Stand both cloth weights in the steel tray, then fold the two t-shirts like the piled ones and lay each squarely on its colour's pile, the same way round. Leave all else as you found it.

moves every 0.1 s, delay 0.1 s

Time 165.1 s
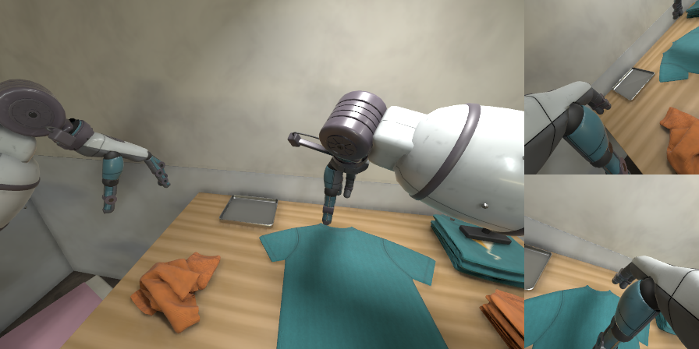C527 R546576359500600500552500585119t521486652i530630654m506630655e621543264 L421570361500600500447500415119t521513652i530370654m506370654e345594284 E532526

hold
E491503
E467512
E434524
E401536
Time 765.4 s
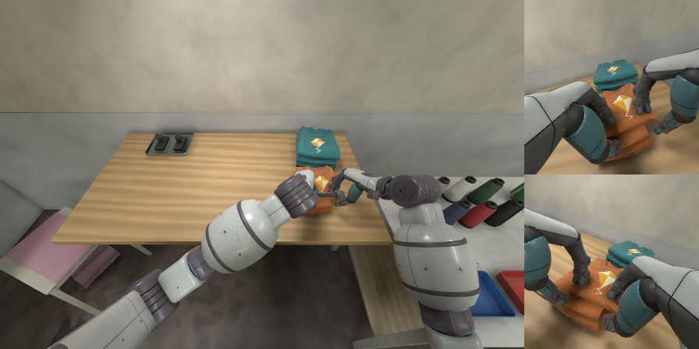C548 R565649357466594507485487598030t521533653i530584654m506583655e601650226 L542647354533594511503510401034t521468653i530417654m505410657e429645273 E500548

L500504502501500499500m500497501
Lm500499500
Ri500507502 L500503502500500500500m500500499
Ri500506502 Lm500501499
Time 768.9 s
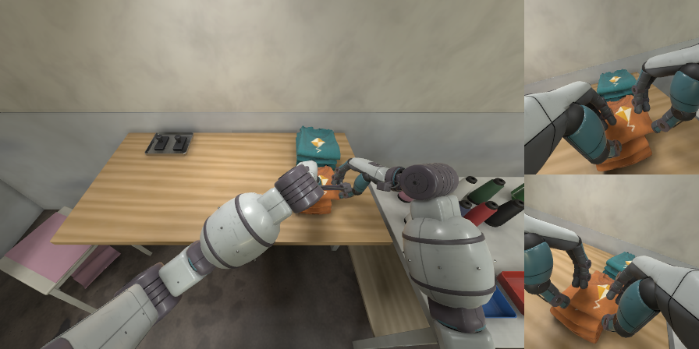C548 R565635355466594508484486598030t521533653i530583655m505584654e604648230 L542636353534593512503512401030t521468653i530417654m506417654e431643276 E500548

R501502494507502500500t500496500i500504500m500504500e488507479 L500501497507502500500
R501503492511503500500 L500501495512503501500
R502504491513504501500 L500502495515503501500e482503491
R502506491514504501500 L500504496516504501500
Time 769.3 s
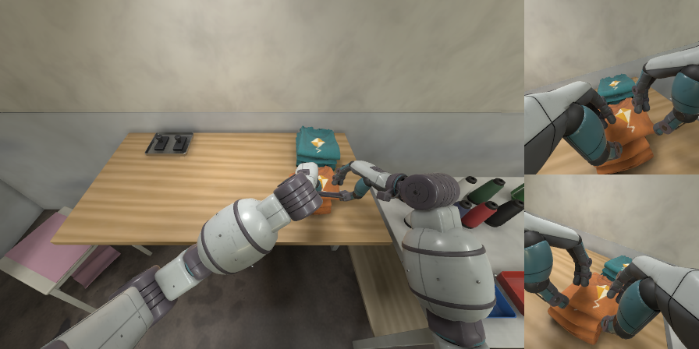C548 R565636354466592521488474596037t521529653i530587655m505587654e598652218 L542636352533591523500524403038t521471653i530413654m506413655e426644273 E500548

R501507492514504501500 L500505496515504501500
R502508494515503500500 L500505496515503501500
R501509494516502500500 L500506497516501500500
R501510495516501500500 L500509498516500500500e488506481
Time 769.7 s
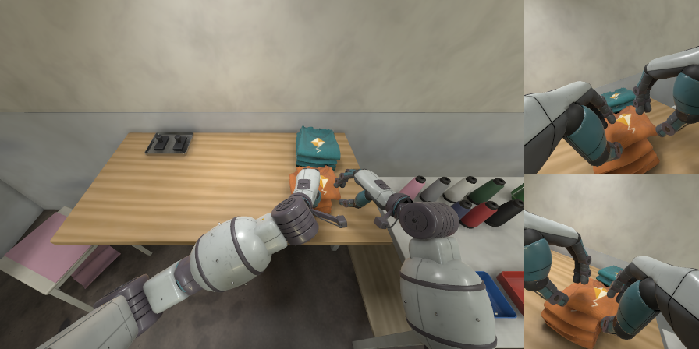C548 R566638351467585542493454588038t521529653i530587655m505588654e591654201 L542637351533585542494546411038t521471653i530413654m506413655e420645266 E500548

R501512495516500501500 L500510498516500500500e490505482
R501512496515500501500 L500510498515500499500e492506481
R501512497512500500500 L501511498512500499500
R501510499510500500500 L500509499510500500500
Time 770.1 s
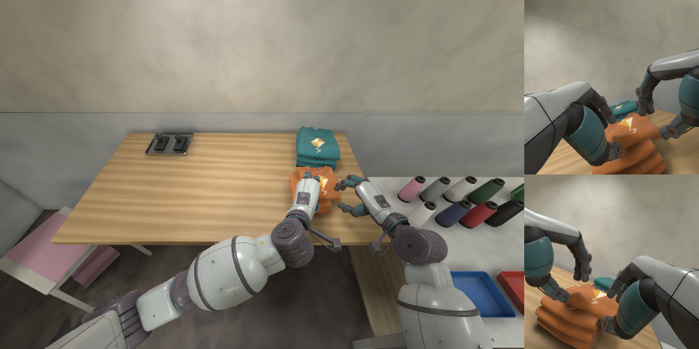C548 R567642350466573560494435576038t521529653i530587655m505588654e591651189 L542641351534573560494565424038t521471653i530413654m506413655e417648259 E500548

R501508500507500500500 L500506499507500500500
R500505500504500500500 L500504499504500500500
L500502500
hold
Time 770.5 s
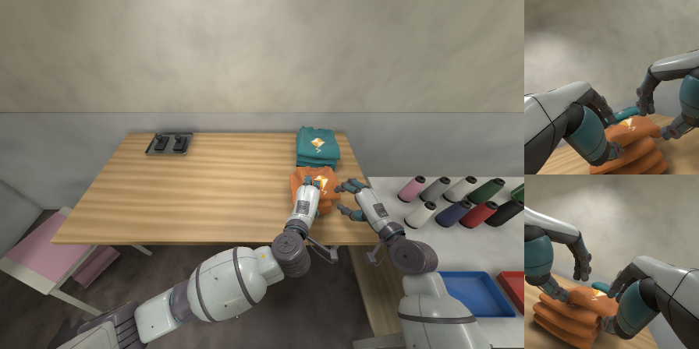C548 R567645350467567566493428570038t521529653i530587655m505588654e595649186 L542643351533567566494571430038t521471653i530413654m506413655e416649256 E500548

hold
hold
R500502500
R500505500
R501506500
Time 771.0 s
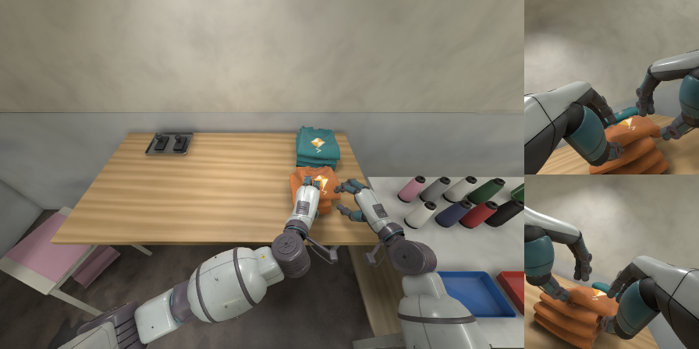C548 R567646350466567566493429570038t521529653i530587655m505588654e595649186 L542643351533567566494571430038t521471653i530413654m506413655e416649256 E500548

R501506500 L500501501
R500506500
R500506501
R500506501500500501500 L499501500
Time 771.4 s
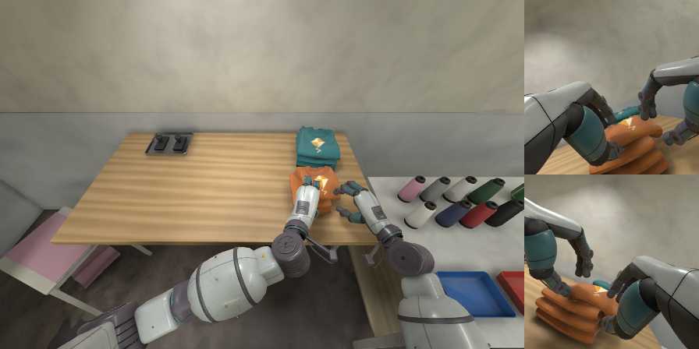C548 R567648350466567566493429570038t521529653i530587655m505588654e596648186 L542643351533567566494571430038t521471653i530413654m506413655e416649256 E500548

R500505502 L499501501
R500505502e498502502 L500501501
R500505502e497502502 L500501501
R500506502499500500500e500500502
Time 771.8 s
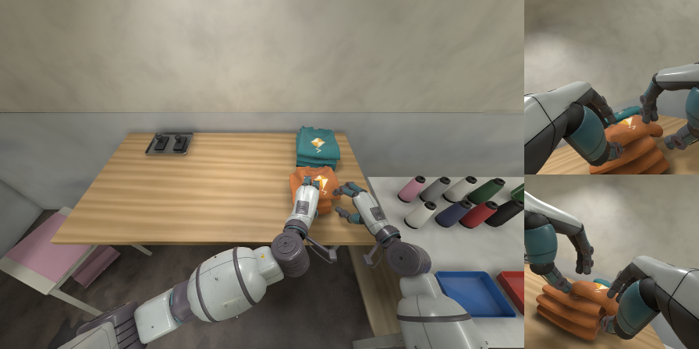C548 R567650351466567566494428570038t521529653i530587655m505588654e597648186 L542643351533567566494571430038t521471653i530413654m506413655e416649256 E500548

R500504504e502500504 L500501501500500499500
R501503505e501501504 L500502502
R501503505e500501505 L500502502
R500501505 L500500502
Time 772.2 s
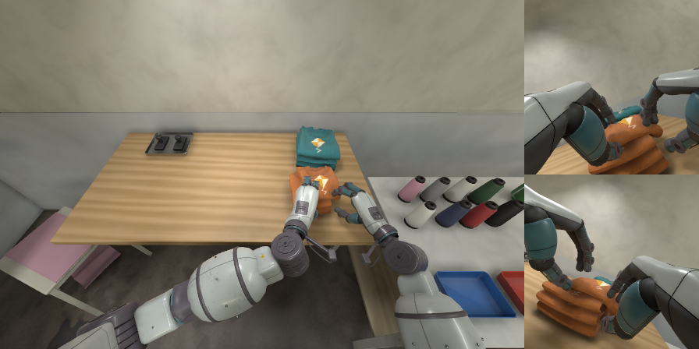C548 R567652353466568565494429570038t521529653i530587655m505588654e598649188 L542644352534567566495571430038t521471653i530413654m506413655e416649256 E500548

R500502505 L500501502
R500502506 L500501502
R500501506 L500501502
R500500506
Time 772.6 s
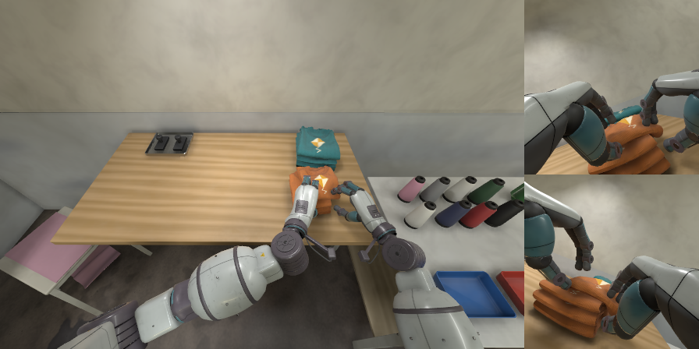C548 R567653355466567565494429570038t521529653i530587655m505588654e598649190 L542644353534567566495571430038t521471653i530413654m506413655e416649257 E500548

R499500505 L500501501
R499500504 L500501501
L500500501
R500500501i499500499
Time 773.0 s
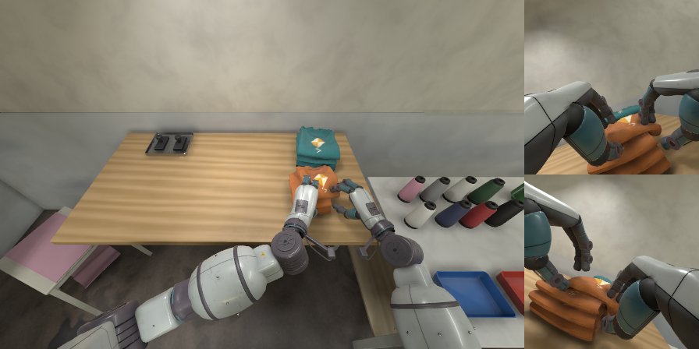C548 R567653357466567565494429570038t521529653i530587655m505588654e597650192 L542645353534567566495571430038t521471653i530413654m506413655e416649257 E500548

hold
hold
R500500501t500504500i500499500m500498500
Rt501506500i501497501m500495500
R500499501
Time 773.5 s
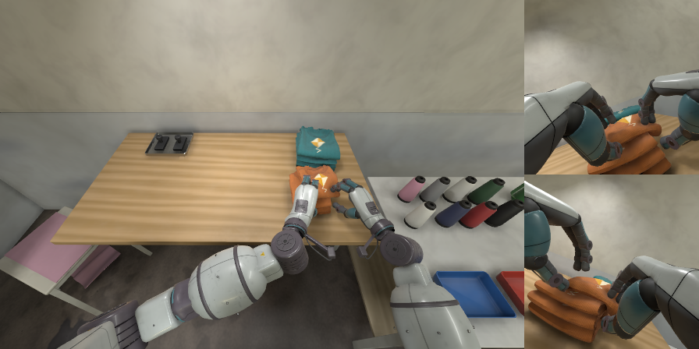C548 R567653357466567565494429570033t521532653i529586654m505586654e597650192 L542645354534567566495571430038t521471653i530413654m506413655e416649257 E500548

Rt500505500i500496500m500495500
R500498500t500504500i500494500m500495500
Rt500504500m500495500
R500498500t500504500i500495500m500495500
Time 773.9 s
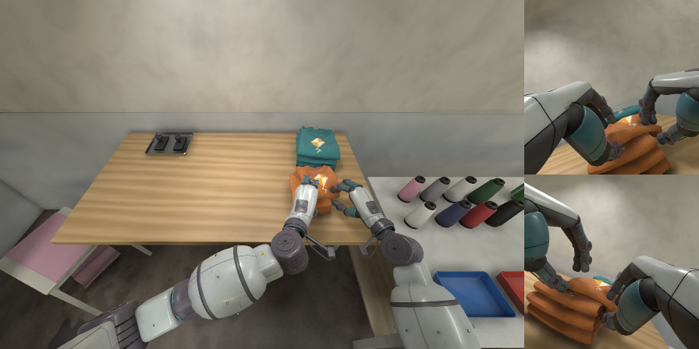C548 R567652358466567565494429570023t522537653i530581655m505580654e597650193 L542645354534567566495571430038t521471653i530413654m506413655e416649257 E500548

R500497500t500504500i500494500m500495500
R500496500t500504500i500494500m500495500
R500496500t500504500i500494500m500495500
R500497500t500504500i500493500m500495500
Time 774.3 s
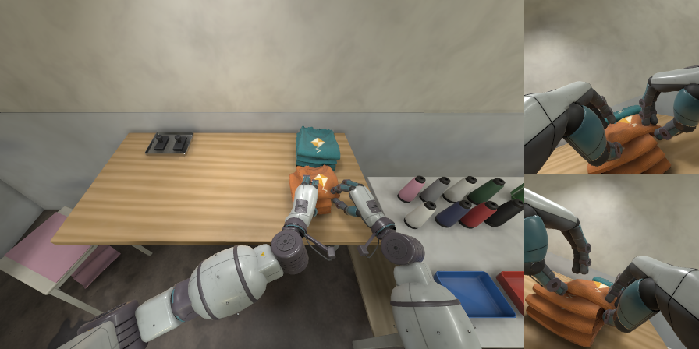C548 R567651358466568565494429570011t522542653i530574655m505573655e596650193 L542645354534567566495571430038t521471653i530413654m506413655e416649257 E500548

R500497500t499505500i500493500m500495500
R501497500t499505500i500493499m500495500
R501497500t500505500i500492499m500495500
R500497500t500506500i500493499m500494500
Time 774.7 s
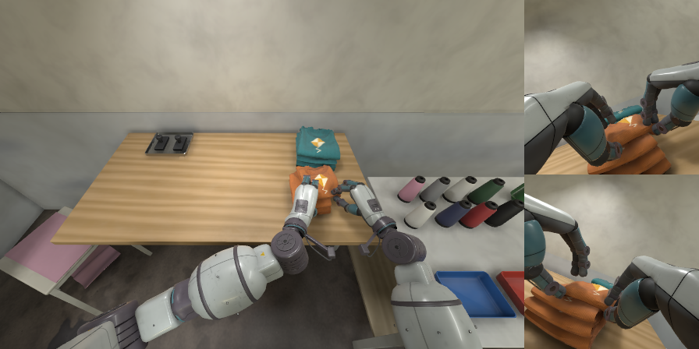C548 R567649358466568565494429570001t521546654i530567655m505567655e596650193 L542645354534567566495571430038t521471653i530413654m506413655e416649257 E500548

R500497500t500507499i500493499m500494499
R500497500t500505499i500495499m500497499
Rt501515495i499489496m501495497
R500498500t503526491i498482493m501492496
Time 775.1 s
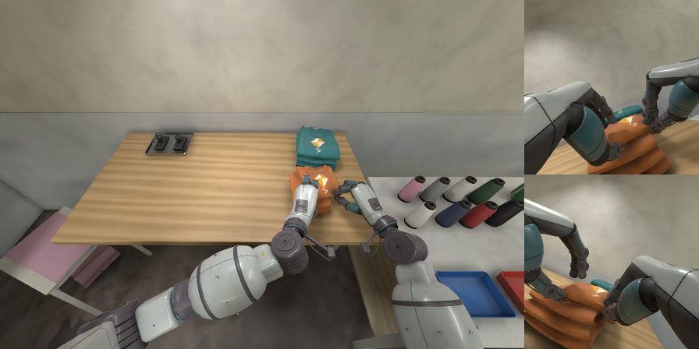C548 R567648358466568565494429570000t521547655i530565656m505564655e596651193 L542645354534567566495571430038t521471653i530413654m506413655e416649257 E500548

Rt504534486i498478490m501489495
Ri499477490
R499500500
hold
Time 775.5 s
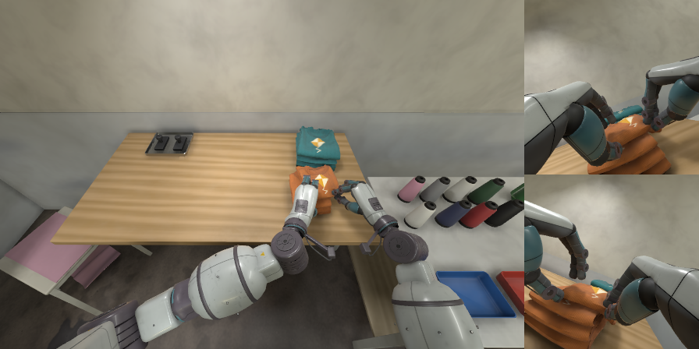C548 R567648358466568565494429570000t520548654i531563655m505562654e595651193 L542645354534567566495571430038t521471653i530413654m506413655e416649257 E500548

hold
L500501501t500498500m500502500
L500501502t500495500i500503500m500505500
L500501502m500505500
L500502502t500496500i500503500m500505500
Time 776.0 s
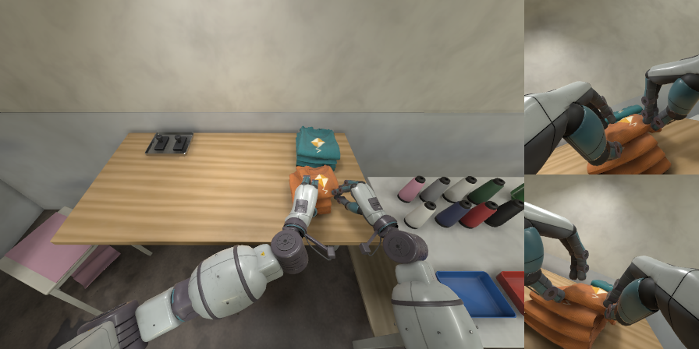C548 R567648358466568565494429570000t520548654i530563655m505562654e595651193 L542645354534567566495571430033t521469653i530414654m506416655e416649257 E500548

L500503502t500497500i500503500m500505500
L500502502t500497501i500503501m500505500
L500502502i500503501m500505500
L500502502t500496500i500504500m500505500
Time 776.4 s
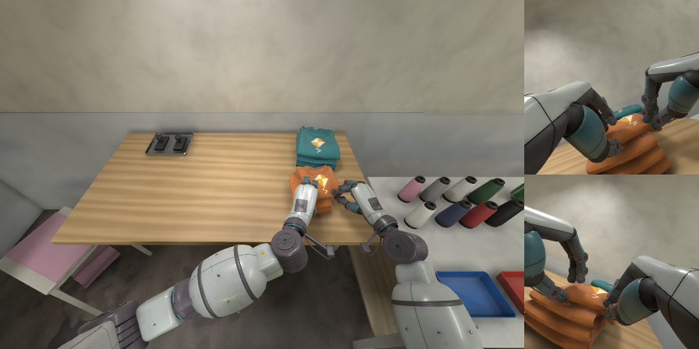C548 R567648358466568565494429570000t520548654i530563655m505562654e595651193 L542646355534567566495571430025t521465653i530418655m506422655e416649257 E500548

L500502502t500494500i500507500m500505500
L500502502t500494500i500506500m500505500
L500502502t500495500i500506500m500505500
L500502502t500495500i500507500m500505500e499498504
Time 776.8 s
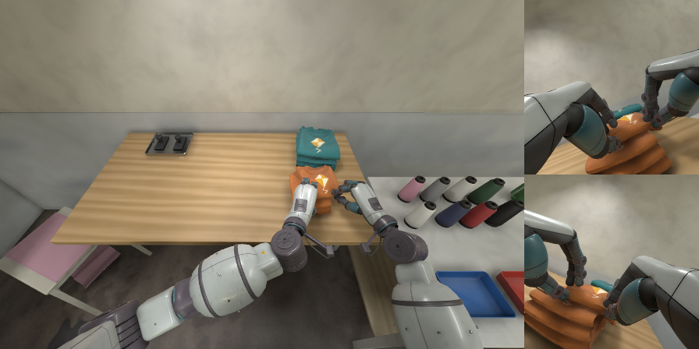C548 R567648358466568565494429570000t520548654i530563655m505562654e595651193 L542647356534567566495571430012t521459654i530425655m506428655e417649257 E500548

L500502502t500494500i500506500m500506500
L500502502i500507500m500506500
L500503502t500494499i500507499m500506499
L500502502t500494499i500508499m500506499
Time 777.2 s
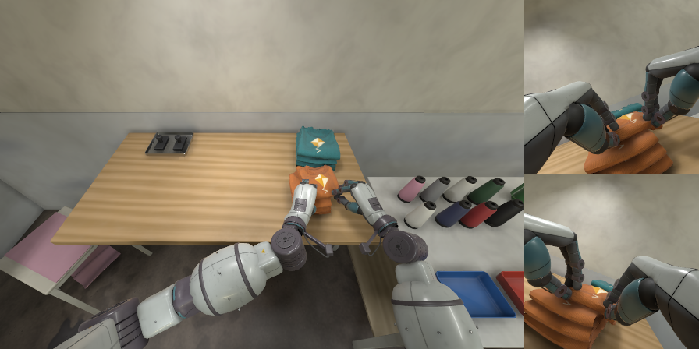C548 R567648358466568565494429570000t520548654i530563655m505562654e595651193 L542648357534567566495571430002t522454654i530431655m506434655e416648258 E500548

Lt500493500i500508499
Lt500497499i500504499m500501500
Lt501485495i499511496m501506498
Lt502474490i499518493m501509496
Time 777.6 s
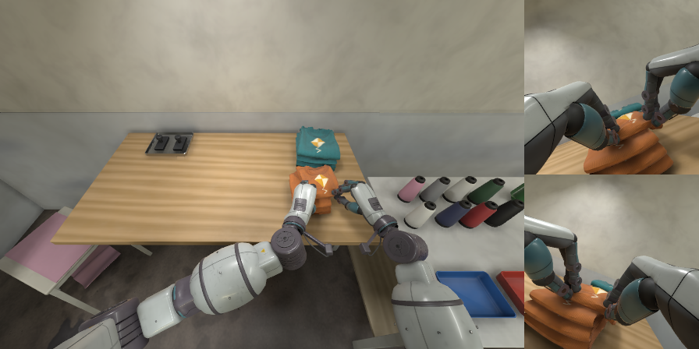C548 R567648358466568565494429570000t520548654i530563655m505562654e595651193 L542648357534567566495571430000t522454655i530436655m505437655e416648258 E500548

Lt503465486i499521491m501511494
hold
hold
hold
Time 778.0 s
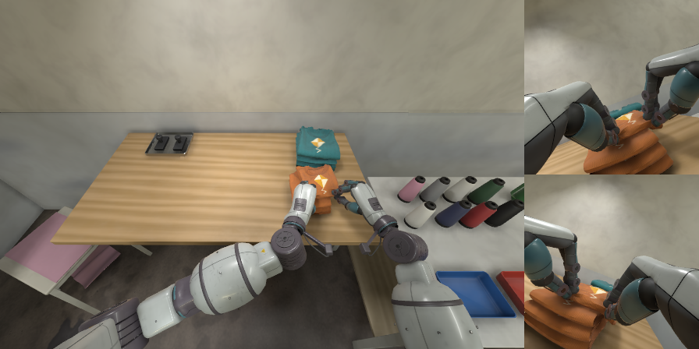C548 R567648358466568565494429570000t520548654i530563655m505562654e595651193 L542648357534567566495571430000t519452654i528439654m505439654e416648258 E500548

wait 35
R500498500 L500499500
R499497500500499500500 L499497500500499500500
R497496499 L498495499
R496496498500499500500 L497494499500498500500
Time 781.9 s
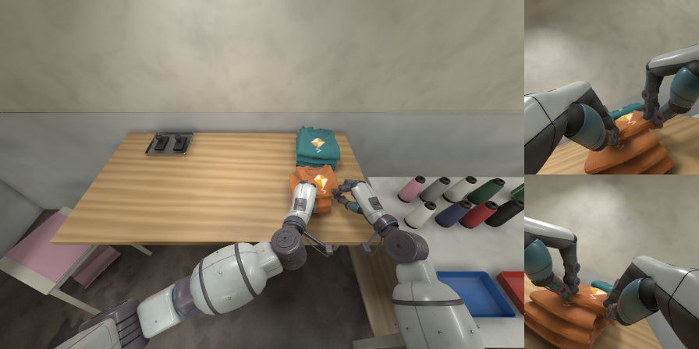C548 R567647357465568565493429570000t520548654i530563655m505562654e596651193 L541647357534567566495571430000t519452654i528439654m505439654e417648258 E500548

R495496498500498500500 L495494498
R494497499 L494496498500498500500
R493497499500498500500e497502502 L493498498
R492498499e497502501 L492498498500498500500
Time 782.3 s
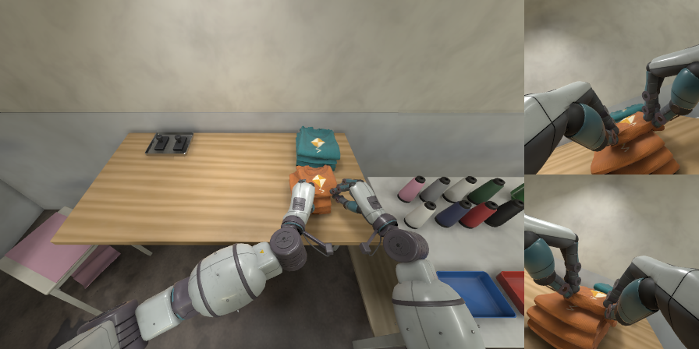C548 R564645357464568564491429570000t520548654i530563655m505562654e596651194 L539645356532567567497571430000t519452654i528439654m505439654e416649256 E500548

R493498499500499500500e499501501 L492498497
R493498499500499501500e499500501 L493499497
R493499499500499501500e497501500 L493500497500499501500
R493500498500499500500e495501499 L493500497
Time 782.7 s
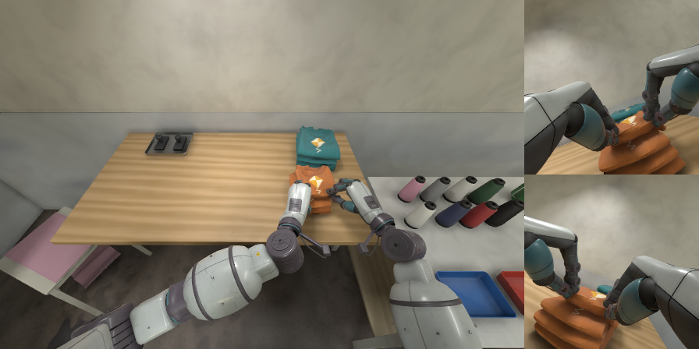C548 R561644356462567564491429570000t520548654i530563655m505562654e595651194 L535644355530567568498571430000t519452654i528439654m505439654e413649255 E500548

R493501497e494502497 L493501496
R493500496e494502497 L493500496
R493501496e495501496 L494501496
R495501497 L495501497
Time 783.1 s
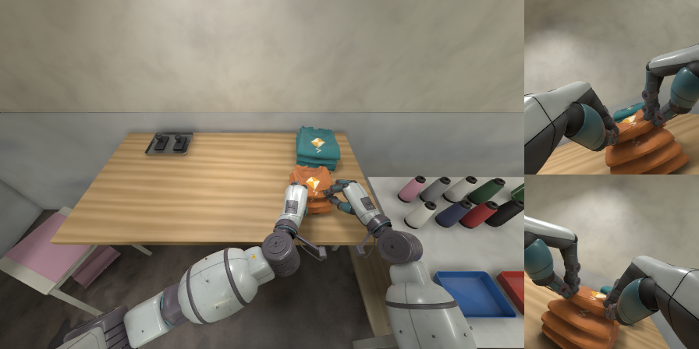C548 R558644355462567564490429570000t520548654i530563655m505562654e592652193 L533645353530567568498571430000t519452654i528439654m505439654e411648253 E500548

R496501497 L496501498
R497502498 L497501498
R498501499 L499500499
hold
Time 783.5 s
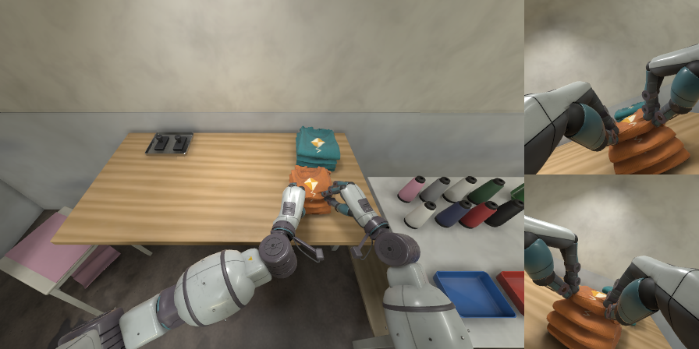C548 R556645354462567563490429570000t520548654i530563655m505562654e591652192 L531645352530567568498571430000t519452654i528439654m505439654e409648252 E500548

hold
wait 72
R499499499 L498499499
R497499499 L496499499
R494498499500499500500 L494499498500499499500
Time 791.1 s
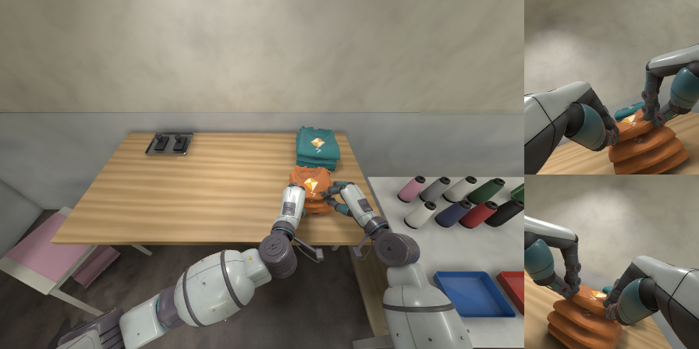C548 R556645354462567563490429570000t520548654i530563655m505562654e591652192 L531645352530567568498571430000t519452654i528439654m505439654e409648252 E500548

R492498498 L493499497e495499498
R493499497500499500500 L492499496500499500500e493498499
R493500497 L492499497
R493499498 L493500497
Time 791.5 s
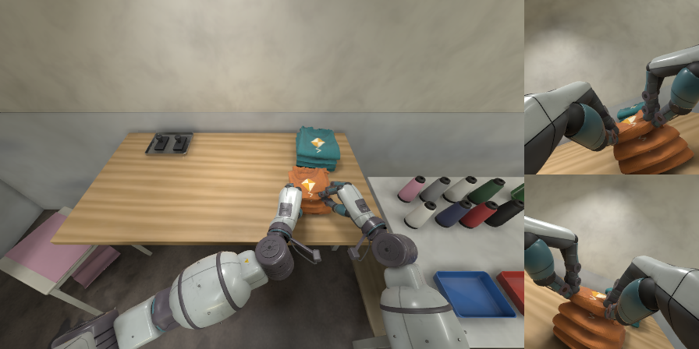C548 R553644353461567563489429570000t520548654i530563655m505562654e590652191 L528644351530567568499571430000t519452654i528439654m505439654e407648251 E500548

R493500497 L494500497
R497501496500501500500 L497501497
R501501495500502500500 L501501498500502500500
R505501495500503500500 L504502498500503500500
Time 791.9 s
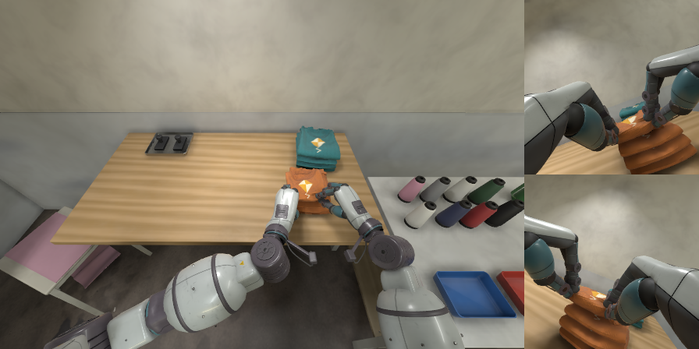C548 R551644351462567563490429570000t520548654i530563655m505562654e586653189 L526644350530567568499571430000t519452654i528439654m505439654e404647250 E500548

R507502496500503500500 L506502499500503500500
R507503497500503500500 L507503500499503500500
R507504498500503500500 L507503501500503500500
R506504499500502500500 L507503501500503500500
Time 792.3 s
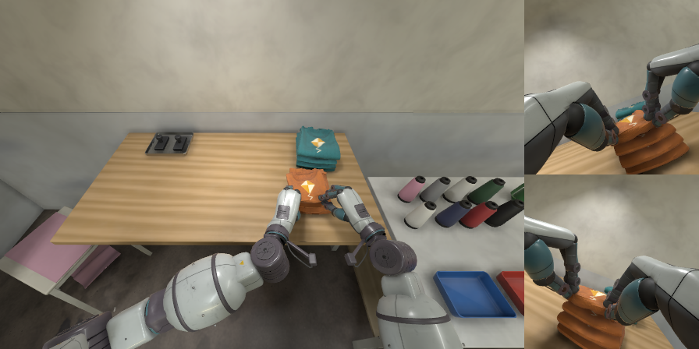C548 R554645349465567565493429570000t520548654i530563655m505562654e583653186 L529645349533567566496571430000t519452654i528439654m505439654e404647251 E500548

R505503499500502500500 L506503501
R504502500 L504502501500501500500
R503502500500501500500 L503502501500501500500
hold
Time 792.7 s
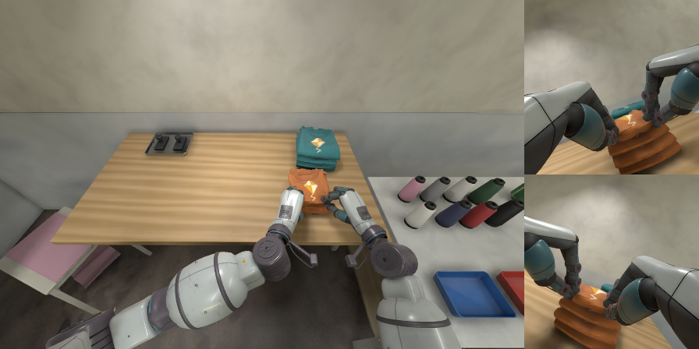C548 R556646349466567566495429570000t520548654i530563655m505562654e583653185 L531647350535567565494571430000t519452654i528439654m505439654e405647252 E500548

hold
hold
hold
L500500500
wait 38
Rt504530488i498481492m502492496 Lt505470488i501516493m501508496
Rt503516493i499493496m501501498 Lt504485494i501503498m501498498
Rt501496498i499511500m500512500 Lt502506499i502488500m501484501
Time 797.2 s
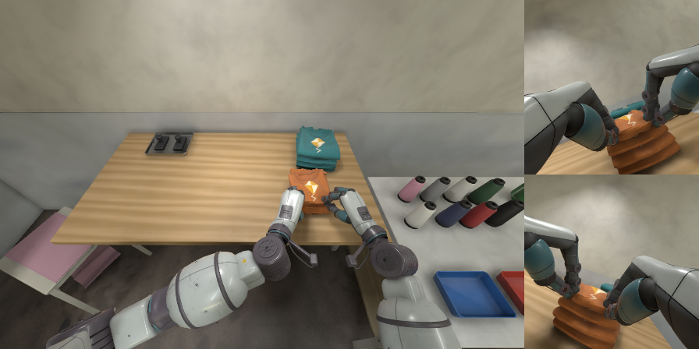C548 R556647349467567566495429570000t521548654i533562655m506563655e583653185 L531647350535567565494571430000t519452654i528439654m505439654e405647252 E500548

Rt500485499i498519500m500514499 Lt502512499i501481500m501486500
Rt502483500i498518501m500516500 Lt502518500i501482501m501484500
Ri499512500m500511501 Lt500512500i501487500m500490500
Rt500496501i499504500m500506501 Lt500505500i501495500m500494500
